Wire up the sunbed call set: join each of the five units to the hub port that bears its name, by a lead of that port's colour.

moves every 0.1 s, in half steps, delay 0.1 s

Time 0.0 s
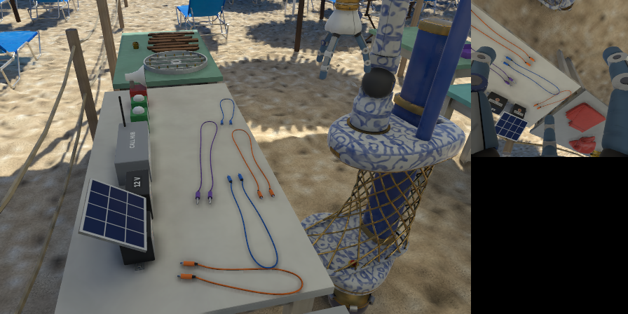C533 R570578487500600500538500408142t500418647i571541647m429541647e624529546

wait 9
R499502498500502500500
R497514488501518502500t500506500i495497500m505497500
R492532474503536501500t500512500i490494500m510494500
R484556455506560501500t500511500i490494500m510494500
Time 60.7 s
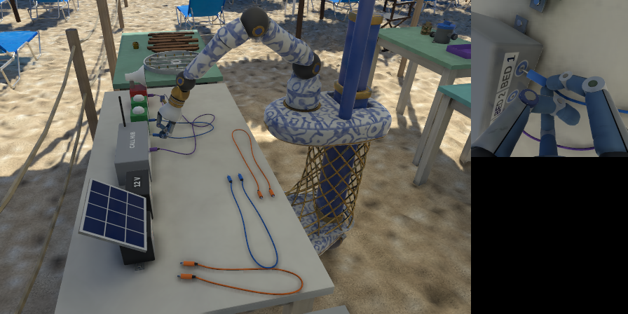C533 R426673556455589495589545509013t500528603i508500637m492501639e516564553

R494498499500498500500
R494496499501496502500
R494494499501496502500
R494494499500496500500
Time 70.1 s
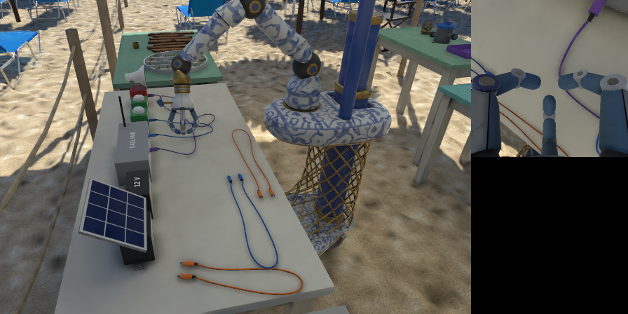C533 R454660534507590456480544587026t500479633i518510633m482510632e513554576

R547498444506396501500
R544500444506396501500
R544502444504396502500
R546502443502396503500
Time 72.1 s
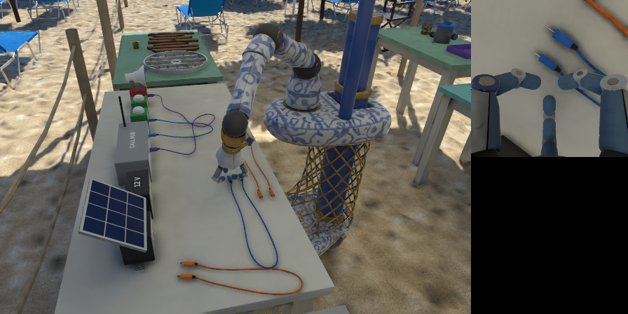C533 R495675490490595529528531409026t500479633i518510633m482510632e526572536

Rt500506503
Rt500515504
Rt500521496
Rt500526483
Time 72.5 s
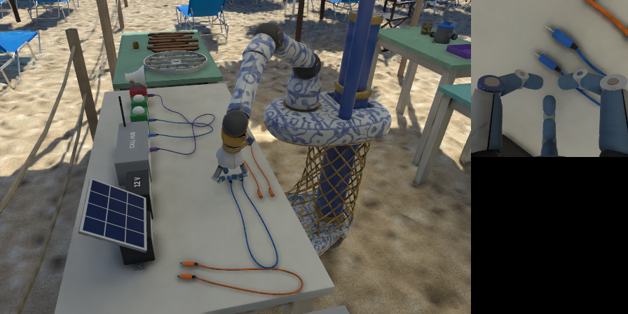C533 R495675490490595529528531409022t500485636i518510633m482510632e526572536

Rt500526481
Rt500522479
Rt500518480
hold
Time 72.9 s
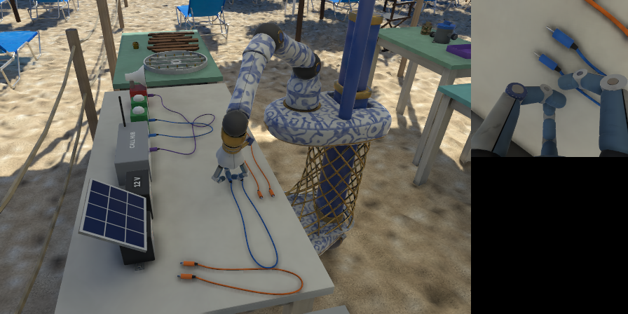C533 R495675490490595529528531409023t500517617i518510633m482510632e526572536

hold
Rt500502498
hold
hold
R503504505
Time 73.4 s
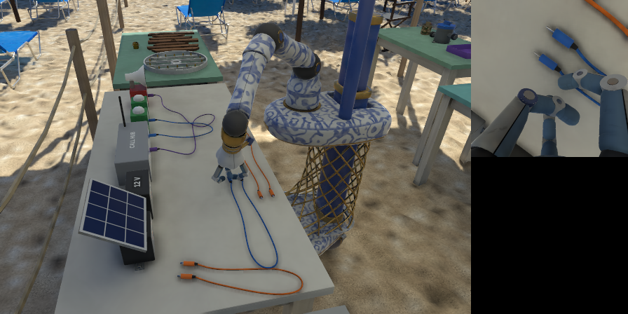C533 R495675490490595529528531409030t500528603i518510633m482510632e526572536

R508510509
R513518513501500497500
R516524513
R512522511
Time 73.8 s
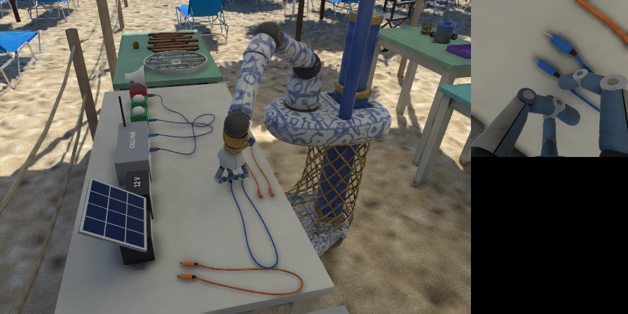C533 R496677491491595529528531409031t500528602i518510633m482510632e526572536

R506516506
R502514506
R499514506
R498508504
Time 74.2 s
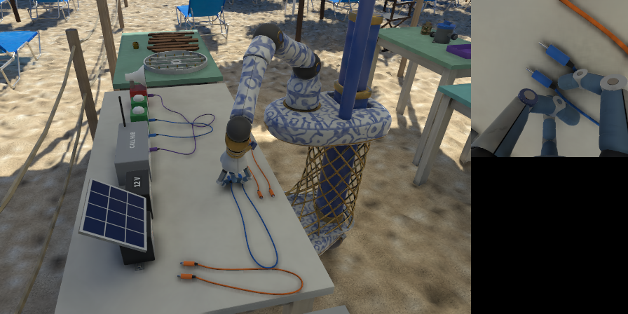C533 R498681493491595530528531409031t500528603i518510633m482510632e526572536

hold
hold
hold
hold
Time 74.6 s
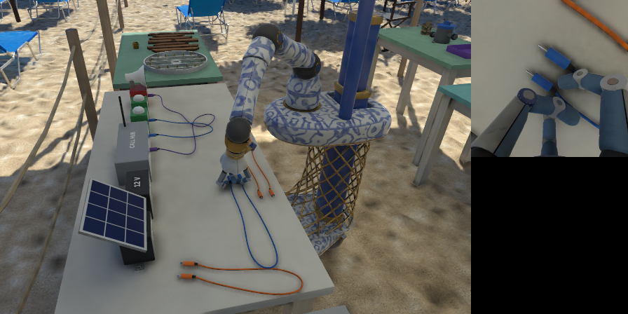C533 R498682493491595530528531409031t500528602i518510633m482510632e525573535

hold
hold
Ri491494503m510495503
hold
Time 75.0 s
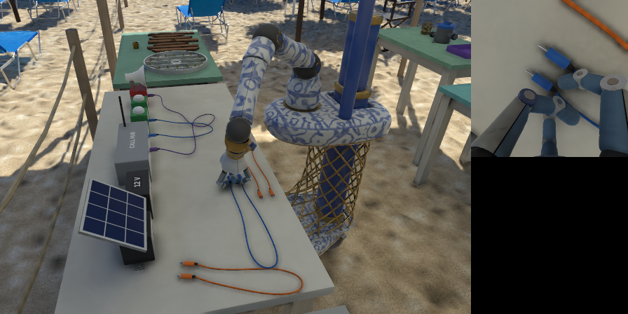C533 R498682493491595529528531409031t500528603i518510633m482510632e525573536

Ri490494501m510494502
Ri487493496m512493497
Ri486493494m513492494
Ri485493492m514493492
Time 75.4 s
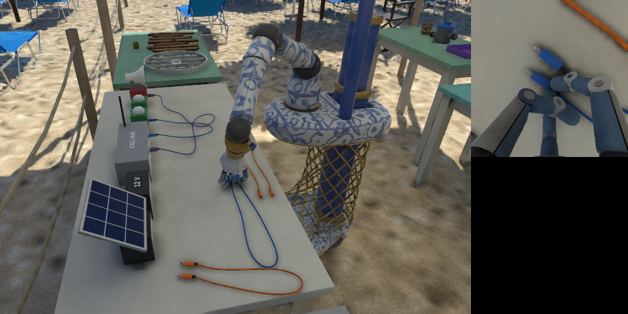C533 R498682493491595529528531409016t500528603i509504636m491504636e525573536

Rt500500499i486496492m515495492
Ri486498492m515498492
hold
hold
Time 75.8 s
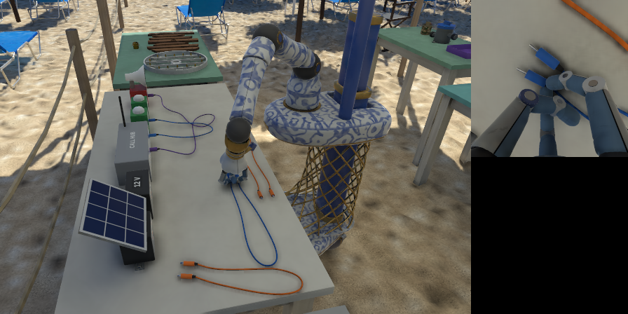C533 R498682493491595529528531409013t500528602i508500637m492499637e525573536

hold
R496476505
R488452515500496500500
R467438544500480500500
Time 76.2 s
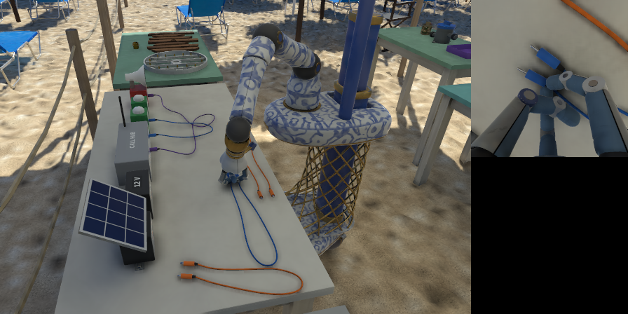C533 R497680494491595529528531409013t500528602i508500637m492500637e526572536

R445438573500458500500
R431454587499440498500
R426472591499430498500
R422488591502424499500
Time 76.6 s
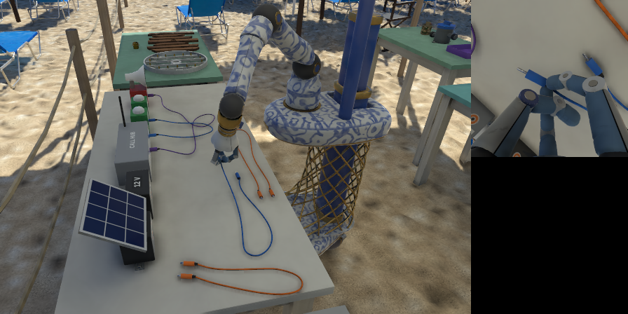C533 R487669507484596525552530420013t500528602i508500637m492500637e524559549

R420496590502422499500
R418504589501422497500
R414508587499422498500
R409512583499426498500
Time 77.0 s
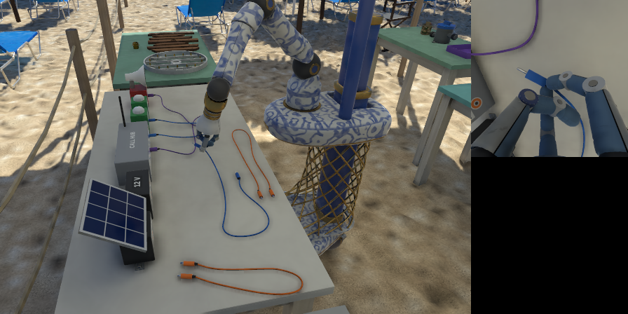C533 R469668525475596512588528461013t500528602i508500637m492500637e519552567

R404516576500430500500
R399522565500440500500
R402524551500454500500
R421520529500474500500
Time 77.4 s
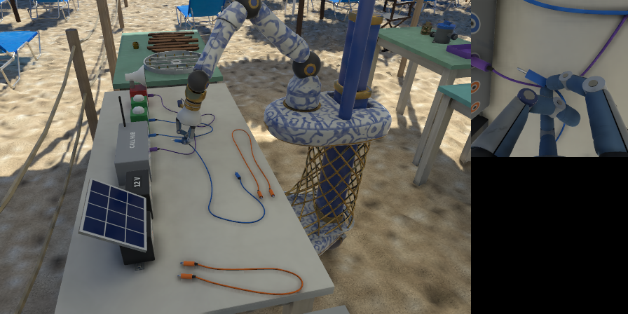C533 R449671541473596498596527508013t500528602i508500637m492500637e509557585

R445514511
R471506500
R492502498
hold
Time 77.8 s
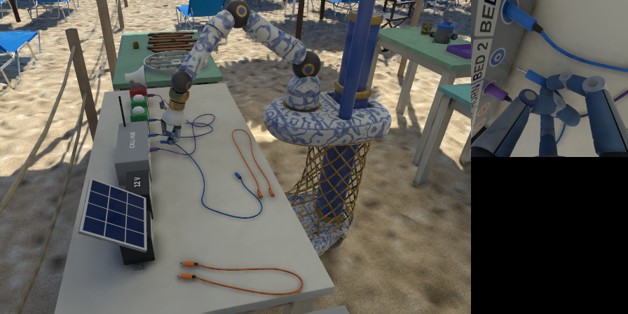C533 R436674545474596495594526520013t500528602i508500637m492500637e501565591

hold
hold
hold
R492500496500498500500
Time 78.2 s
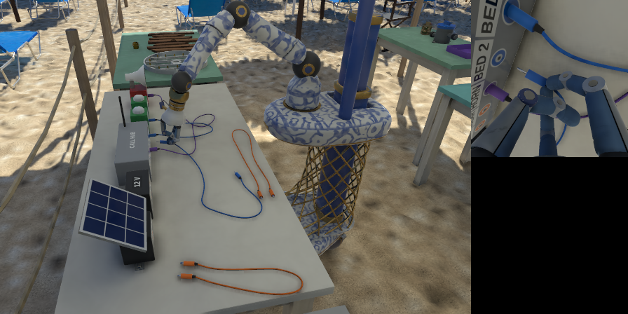C533 R436674545474596495594527519013t500528602i508500637m492500637e502565591

R484500494500496500500
R480500492
R480500492499498498500
R481500493
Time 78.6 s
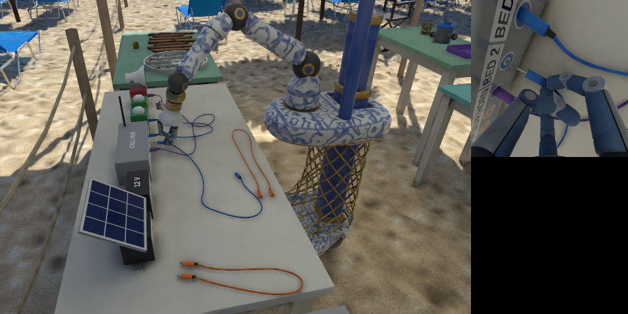C533 R433674543474596494594526521013t500528602i508500637m492500637e500567591

R483500497
R486500497501500502500
R489498498
R494498499499500503500
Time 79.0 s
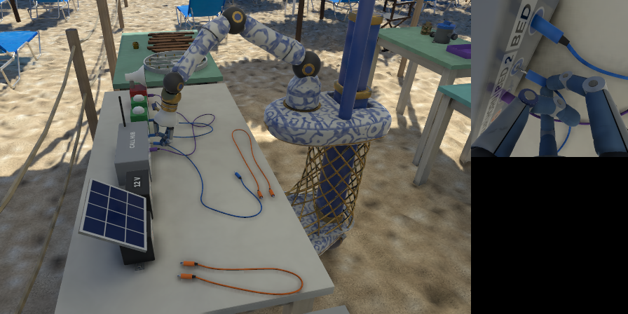C533 R430675542475597494594526522013t500528602i508500637m493500637e498570590

R496496501499500506500
R498496501497500514500
R500492500496500522500
R502490499495500525500
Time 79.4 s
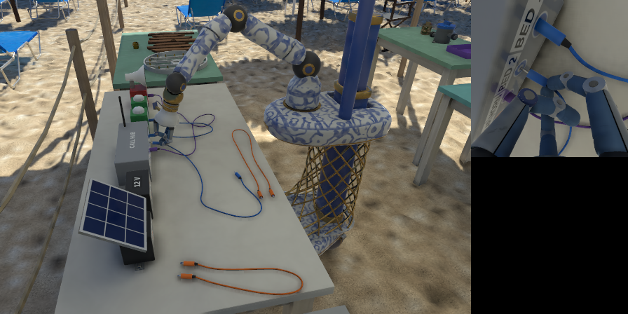C533 R429674543468594493592533521013t500528602i508501637m492501637e499568590

R501492497494498523500
R501494497496498515500
hold
hold
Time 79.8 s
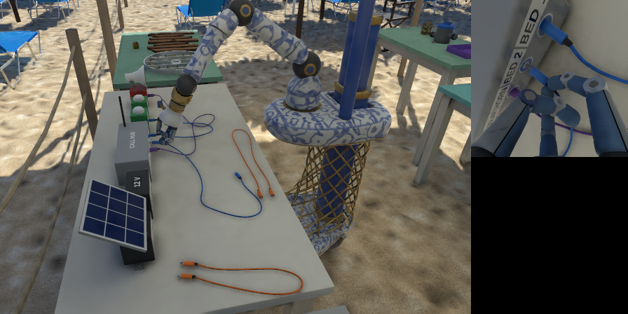C533 R429673542456589490587545520013t500528602i508502638m492501638e505562584

hold
R496498498t500500501
R493496497
R489494498
R486494497
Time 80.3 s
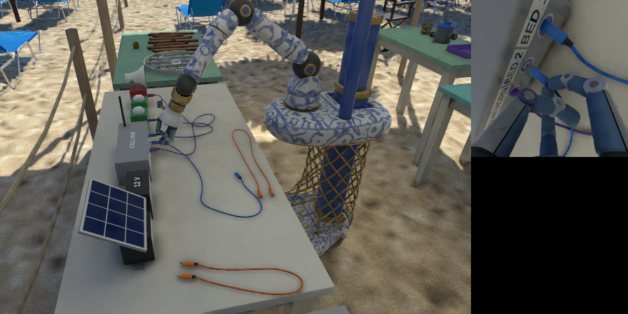C533 R429673542456589490587545520013t500528602i508502638m493502638e505562584

R486496497
R485496496
R485496496
R482496495
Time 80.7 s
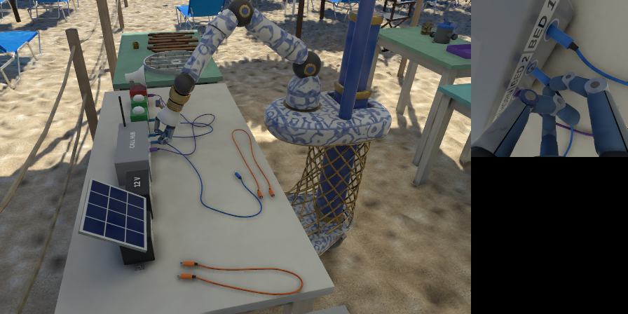C533 R427672542456589490587545520015t500528603i508505638m492504639e504563585

R482498495
R479498495
R479498495
R481498493
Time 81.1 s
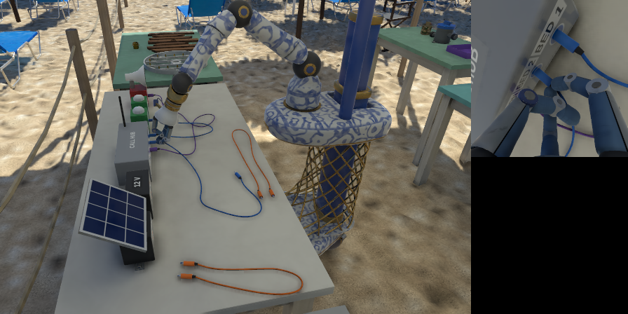C533 R425671542456589490587545520017t500528603i508507639m492506639e503564586

R478500493
R476500492
R477502494
Rt500500499
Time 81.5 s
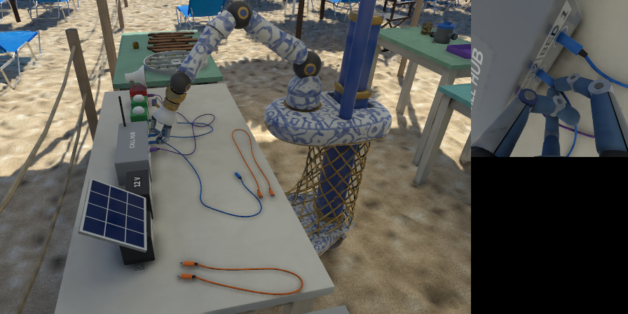C533 R424670541456590491587545520021t500528603i509511640m493511639e502565586

hold
hold
R489504495t500475526i495490492m504493492
R499504498t500464530i500492490m499495490
R504502499t500458524i504496489m493497489
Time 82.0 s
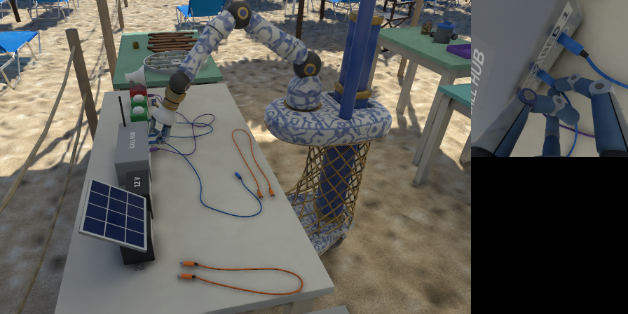C533 R424670541456590491587545520019t500524608i509512639m493511639e502565586

R514494503i508498490m489500491
R522486504498500508500t500473509i507503497m493503498
R534480504498502511500t500478506i505504503m495503503
R548474499497506507500t500484503m499502504
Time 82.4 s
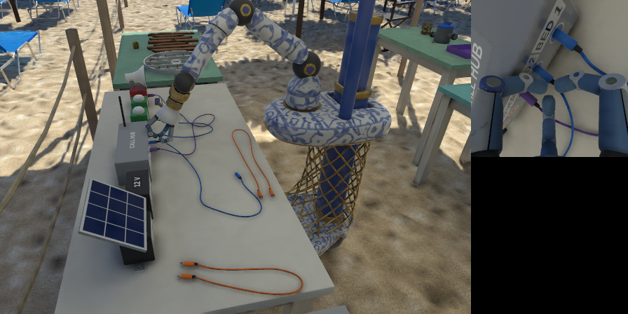C533 R427669542453587489585549520019t500484631i516507628m483508628e506560584

R557472491500512500500t500499500i500502503
R577474468501528494500t500507498
R601476442501542490500
R612482430501550490500
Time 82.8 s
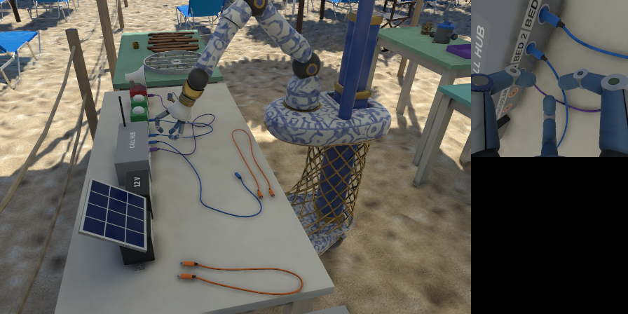C533 R439663539450586494586550510029t500474633i518510632m482510632e517551575

R611492425499554488500t500502500
R611498421498558489500
R610504419498558489500
R607510419497558488500
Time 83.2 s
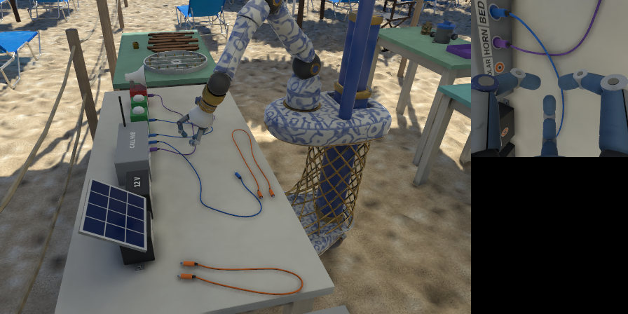C533 R462661524457590510586545476026t500479633i518510632m482510632e527548563

R605514420494558487500
R605522420495558489500
R603532424493558490500
R591548431492554491500
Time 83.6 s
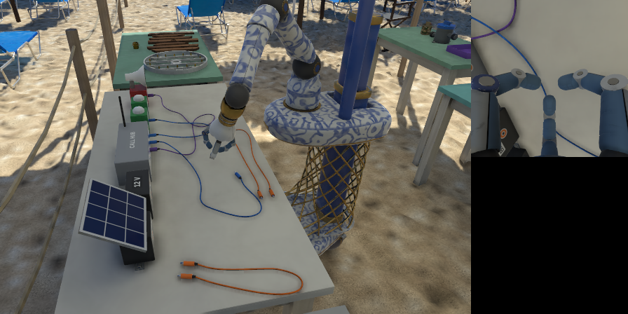C533 R485664508470593523571537440025t500479633i518510632m482510632e531553550

R576558444493548493500
R547558466495532496500
R523548487496516498500
R506528498
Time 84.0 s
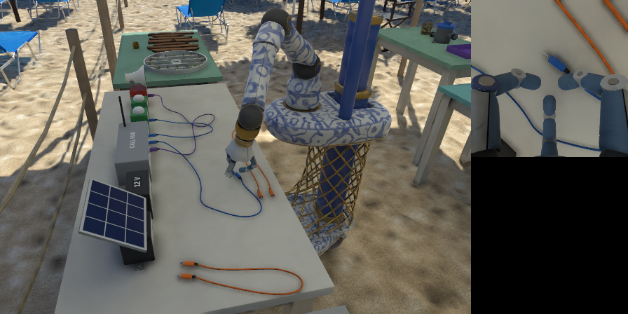C533 R501675496483595527548532418025t500479633i518510632m482510632e532563538

hold
hold
hold
hold
Rt500506503
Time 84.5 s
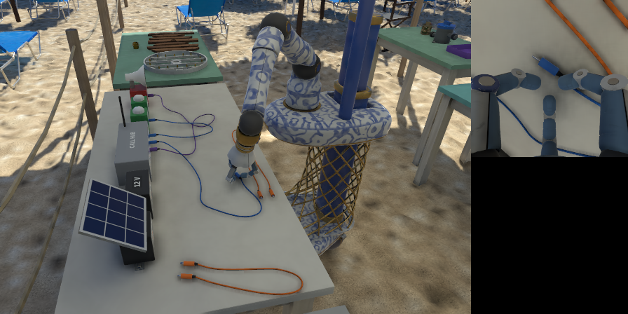C533 R502679496484595526546531417025t500479633i518510632m482510632e531565537

Rt500515504
Rt500521496
Rt500526483
Rt500525480
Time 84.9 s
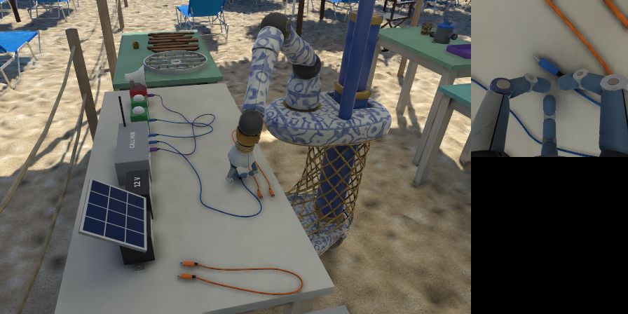C533 R502679496484595526546531417014t500497633i518510632m482510632e531565537

Rt500522478
Rt500518480
hold
Rt500506493
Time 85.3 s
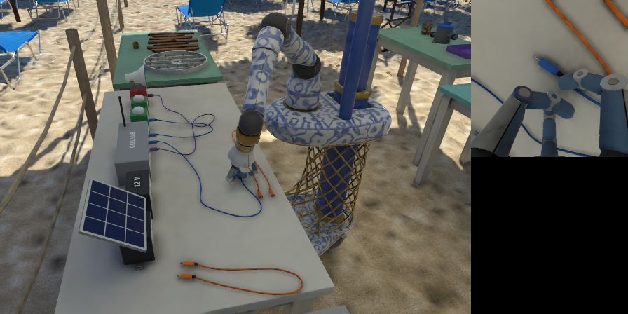C533 R502679496484595526546531417028t500525606i518510632m482510632e531565537

hold
Rt500501500
hold
R501500502
R509502506502500499500
R517504510
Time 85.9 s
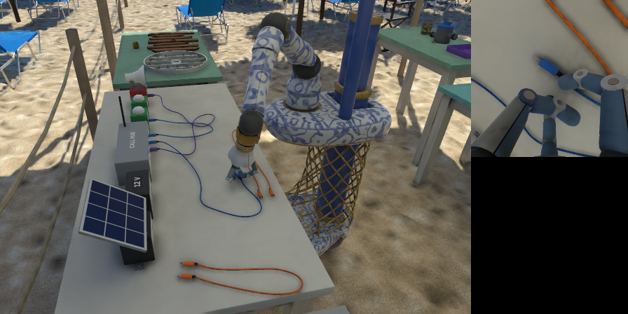C533 R502679496484595526546531417031t500529602i518510632m482510632e531565537

R518508512501498497500
R514510510
R506512508
R502512506
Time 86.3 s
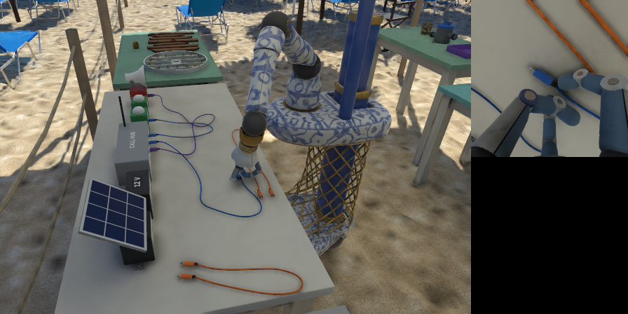C533 R506680498485595527547531417031t500529602i518510632m482510632e532564538

R498508504
R498504501
hold
hold
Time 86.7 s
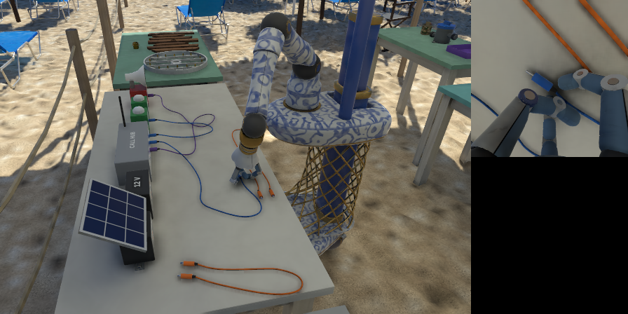C533 R506682499485595527547531417031t500529602i518510632m482510632e531565537

Ri491494502m510495502
hold
Ri490494502m510494502
Ri488493497m512493497
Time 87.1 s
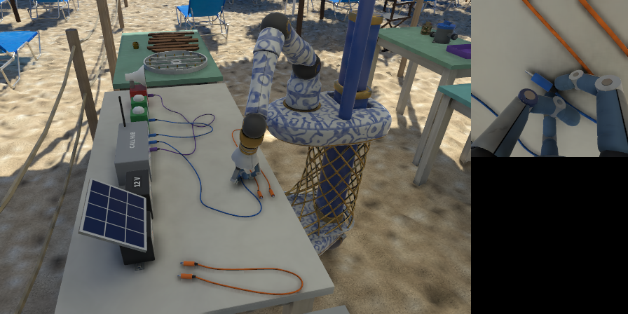C533 R506682499485595527547531417022t500529602i513507634m488507634e531565537

Ri487493495m512492495
Ri486494494m514493494
Ri485496492m515495492
Ri485498492m515497492
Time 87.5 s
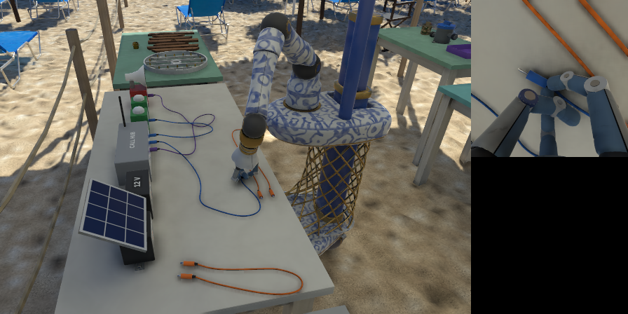C533 R506682499485595527547531417014t500529602i508500636m492500636e531565537

Rm515498491
hold
hold
R496476508
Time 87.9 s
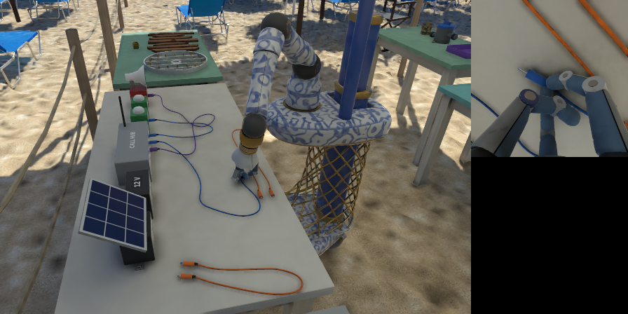C533 R506682499485595527547531417013t500529602i508500637m493500637e531565537

R487452521500498500500
R465438552500486500500
R442440582500474500500
R429452603500462500500
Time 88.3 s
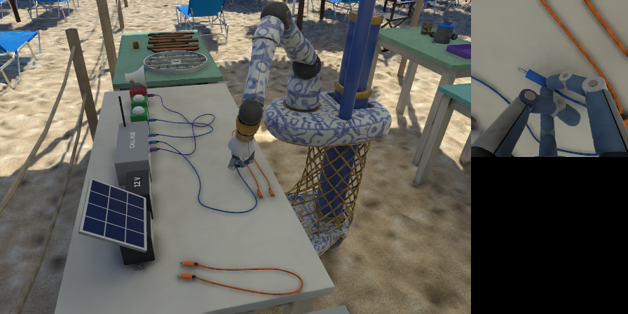C533 R500672507483595525553530421013t500529602i508500637m493500637e532558544

R425466608500454500500
R424478609501450497500
R423486612501448497500
R422492613500446500500
